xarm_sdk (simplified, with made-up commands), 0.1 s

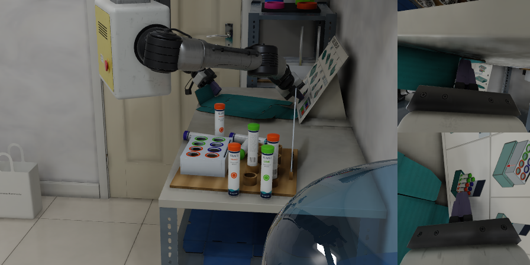R 702 152 921, 72 25 -65, 69 -22 69, 0. L 452 423 894, 52 -60 -61, 76 65 1, 0. Base. Camera -374 -1730 1528, 31 89 -34, 94 -33 0
right.set_servo_cartesian([702.4, 152.4, 921.0, 133.2, -19.4, 91.7])
right.set_gripper_position(0)
left.set_servo_cartesian([452.1, 422.5, 893.8, 179.1, 52.0, 129.8])
left.set_gripper_position(0)
base.move(0.0, 0.0, 0.0)

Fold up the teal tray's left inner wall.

right.set_servo_cartesian([716.6, 139.7, 918.4, 132.3, -18.7, 91.4])
right.set_gripper_position(45)
left.set_servo_cartesian([451.2, 417.3, 893.0, 179.6, 51.9, 130.6])
